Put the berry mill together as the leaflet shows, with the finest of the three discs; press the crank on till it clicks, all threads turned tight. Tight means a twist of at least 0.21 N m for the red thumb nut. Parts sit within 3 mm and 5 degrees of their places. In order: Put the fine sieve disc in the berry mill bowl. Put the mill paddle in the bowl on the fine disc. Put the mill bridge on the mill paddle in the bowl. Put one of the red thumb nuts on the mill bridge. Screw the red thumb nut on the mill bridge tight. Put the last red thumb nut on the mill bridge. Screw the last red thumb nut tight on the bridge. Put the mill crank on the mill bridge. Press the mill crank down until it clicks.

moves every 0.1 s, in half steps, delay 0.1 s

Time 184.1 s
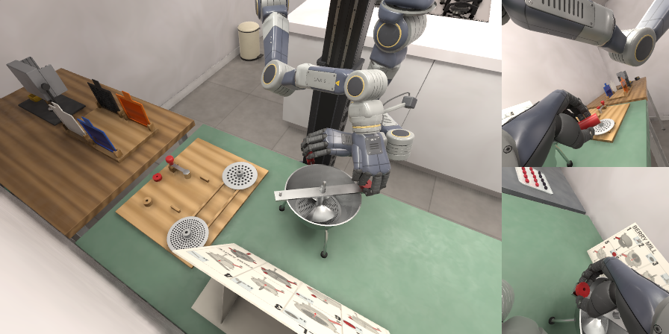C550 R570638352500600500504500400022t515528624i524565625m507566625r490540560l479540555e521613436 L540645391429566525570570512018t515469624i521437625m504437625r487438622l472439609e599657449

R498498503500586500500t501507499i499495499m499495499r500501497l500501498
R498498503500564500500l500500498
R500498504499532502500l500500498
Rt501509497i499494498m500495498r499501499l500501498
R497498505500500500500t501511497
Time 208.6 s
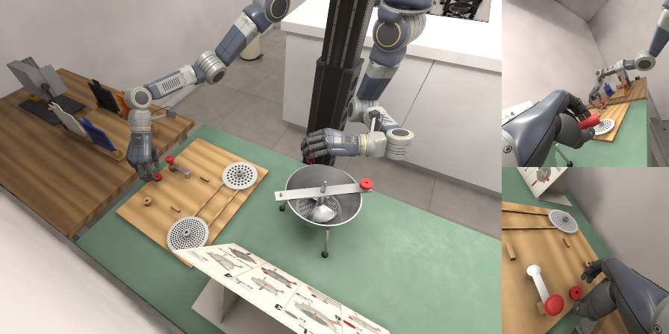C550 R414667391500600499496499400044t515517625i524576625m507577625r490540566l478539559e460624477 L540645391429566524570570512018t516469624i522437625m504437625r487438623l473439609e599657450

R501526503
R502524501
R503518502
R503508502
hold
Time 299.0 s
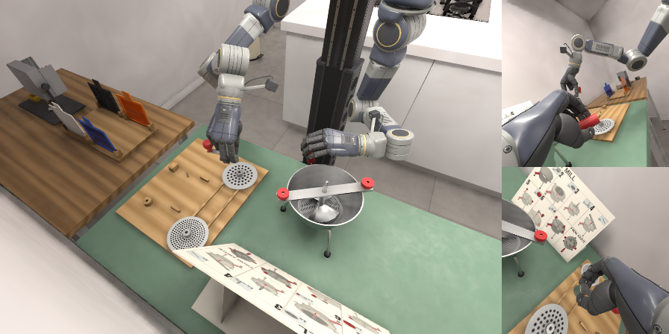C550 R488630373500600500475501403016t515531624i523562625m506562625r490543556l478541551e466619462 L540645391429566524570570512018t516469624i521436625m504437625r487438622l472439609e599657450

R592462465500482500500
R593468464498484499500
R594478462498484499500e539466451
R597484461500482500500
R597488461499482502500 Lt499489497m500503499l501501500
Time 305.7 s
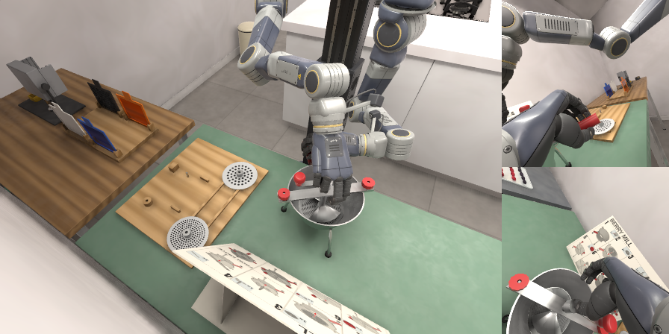C550 R545627341500600500510500401039t516521624i524574625m507575625r490541565l478540559e504599432 L541645391429566524570570512018t515469624i521436626m504437625r487438622l472440609e599657450

R495534504t499498501l500499501
Rt499498501
R493534503
Rt499497501
Lr500501500l499501500
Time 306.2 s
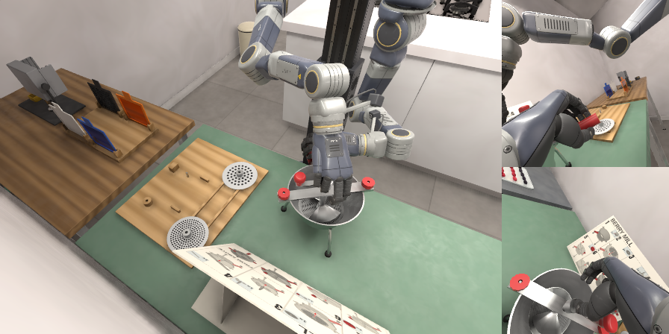C550 R545628342501600500510500401039t515521623i524574625m507575625r490540566l478539560e504599432 L540645391429566524570570512018t515469624i521436626m504437625r487438622l472440609e599657449

Rt499496502
R494536501
R494540501
R493544503
R493544503t499496501
R493548503
R493550503
hold
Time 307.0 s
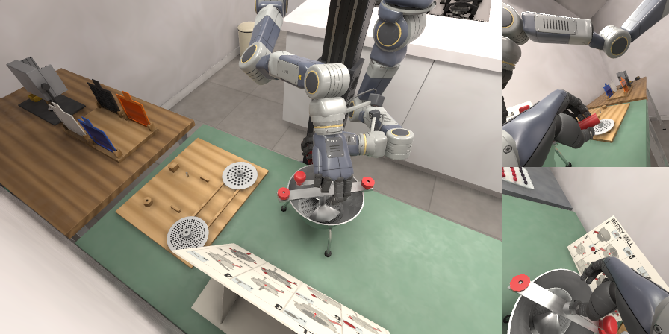C550 R545628342501600500511500401041t515519624i524574625m507575625r490540566l478539560e505599432 L540645392429566524570570512018t515469624i521436626m504437625r487438622l472440609e599657449

Rt500498501
hold
Li500506498m500502499r500502499l501501499
R493546500t500493501i500505500m500505500 Lt500491498i500505499m500502500
R493526500t500487501i500510500m500510500 Lt500497500i500502500m500501500r500501500l500501500
R493502500t500485500e486500503 Lt500501500i500499500m500499500r500499500l499499501
R494474501t499484500 Lt500502500i500498500m500498500r500497500l499498501
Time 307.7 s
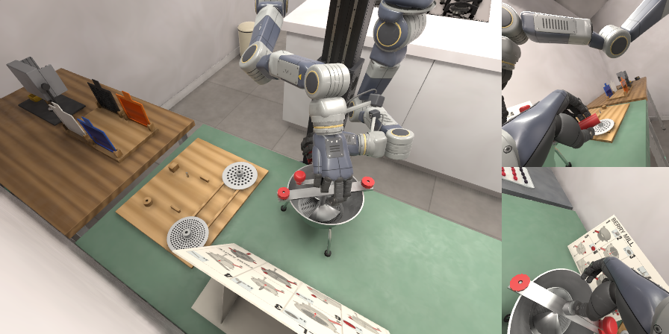C550 R545628342501600502510502401046t516517625i524578625m507579625r490540566l478539560e505599432 L540645392429566524570570512018t515470625i521436626m504437625r487438622l472440609e599657449

R497446505t499488499 Lt499503500i500496500m500496500r500496500l500496500
R495432511t500501499 Lt499504500i500495500m500495500r500495500l500495500
R488434516496500500500t500506500 L503496507t500512500i500489500m500488500r500486500l500487500
R467446527486500500500 L512488500t500518499i500483499m500482500r501485500l500483500
R444458538474500500500t500504500 L520478494m500485500r501487500l500484500
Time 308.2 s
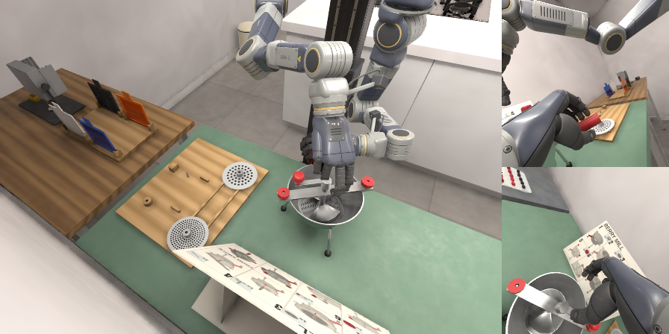C550 R543615342500600500510500401064t515505624i524584625m507585625r490540566l478539560e503593431 L541645391429566524570570513030t515475625i521430626m504430625r487431622l472433610e599657450

R430468548471500498500 L524472491r500490499l501490499
R428472552471500498500e413548550 L523468493t500503500i500497500l501494499
R438476546475500499500 L522450495l501496499
R454482537479500499500 L519434495r500499500l500497500
R467486527486500500500 L518432494
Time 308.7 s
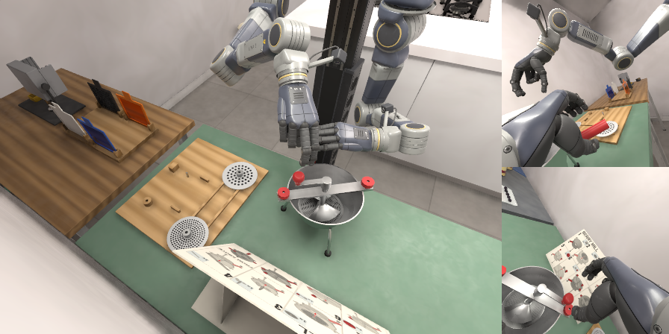C550 R526606353501597474510474404060t515509624i524584625m507585625r490540566l478539560e481605442 L547636389429566524570570513060t515491624i521415625m504416625r487415621l473415609e605657443

R477490519491500499500 L516440493
R489494510496500500500 L511456497
L504472500
L502486501
hold
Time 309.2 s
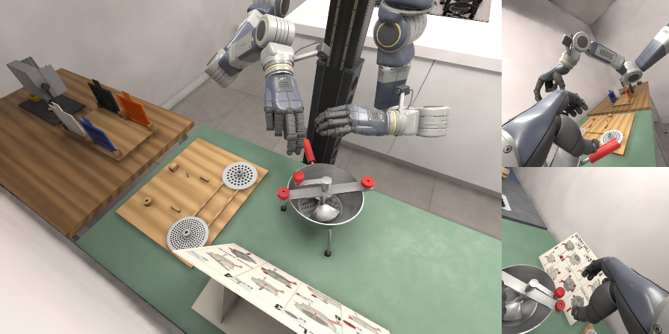C550 R521604356501594466509466406060t515509624i524584625m507585625r490540566l478539560e476609447 L550622387429566524570570513060t515491624i521415625m504416625r488415622l473413609e613656433

hold
hold
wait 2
R499502502
hold
hold
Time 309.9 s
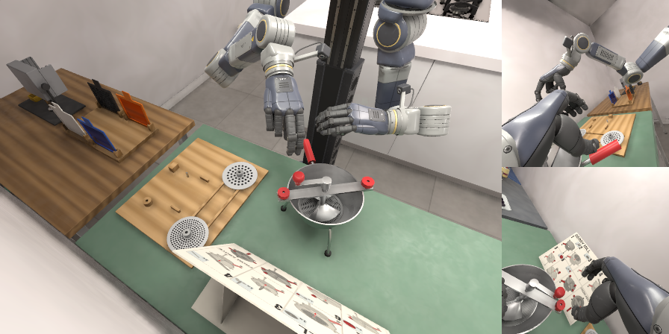C550 R521604356501594467509467406060t515509624i524584625m507585625r490540566l478539560e476609447 L550621387429566524570570513060t515491624i521415625m504416625r488415622l473413609e614656432

hold
hold
hold
hold
hold
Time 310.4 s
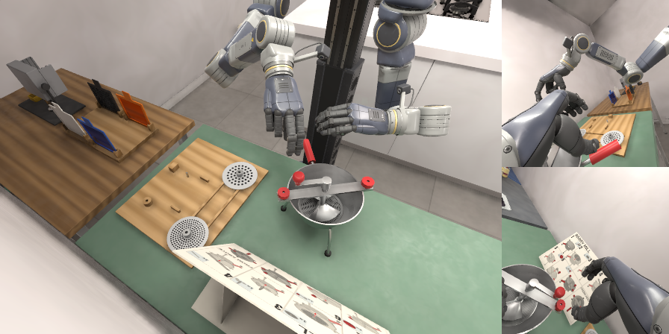C550 R521604356501594467509467406060t515509624i524584625m507585625r490540566l478539560e476609447 L550621387429566524570570513060t515491624i521415625m504416625r488415622l473413609e613656432

hold
hold
hold
hold
hold
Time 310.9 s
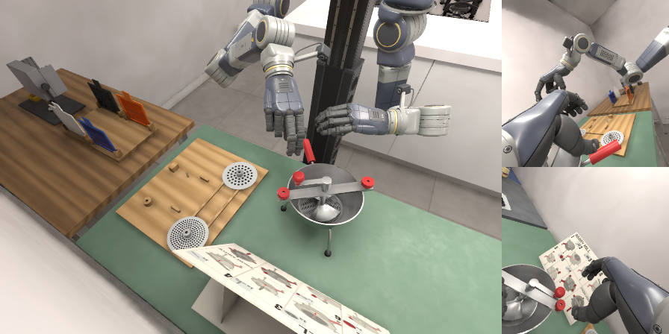C550 R521604356501594467509467406060t515509624i524584625m507585625r490540566l478539560e476609447 L550621387429566524570570513060t515491624i521415625m504416625r488415622l473413609e613656432

done
